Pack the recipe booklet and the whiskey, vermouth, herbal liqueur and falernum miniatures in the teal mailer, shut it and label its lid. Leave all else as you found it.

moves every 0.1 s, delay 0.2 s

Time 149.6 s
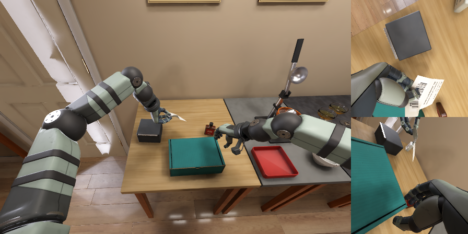C545 R547629342499600502448497586036t513515605i517564605m503563605r490564602e609562274 L492619372575554538548416524000t512467604i517457605m503459605r490464601e431568312 E507545

R499499498500500500500 L525486459489523498500e520471492
L525500461493521487500e488493497
L522522467497518478500e463516502
L520535475501515474500t499490496i500507497r500501500e458534505
L515536483502513478500
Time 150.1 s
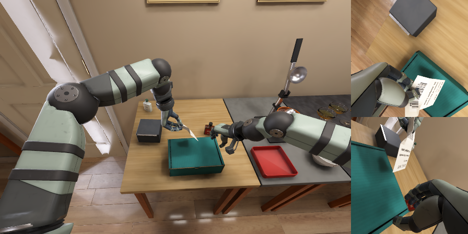C545 R543629343498600502448497586036t513515605i517564605m503563605r490564602e606562276 L505614351578562494562423515000t512467604i517457605m503459605r490464601e442551310 E507545

L511528491501513485500
L506517495501509492500
hold
hold
L499499499
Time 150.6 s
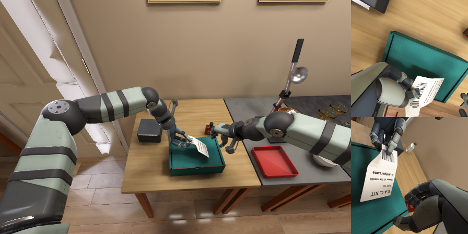C545 R544629343499600502448497586036t513515605i517564605m503563605r490564602e607562276 L513627342590536474538407502000t512467604i517458605m503459605r489463601e432563312 E507545

hold
hold
L501507501500499500500
L502515502
L501519502500499501500
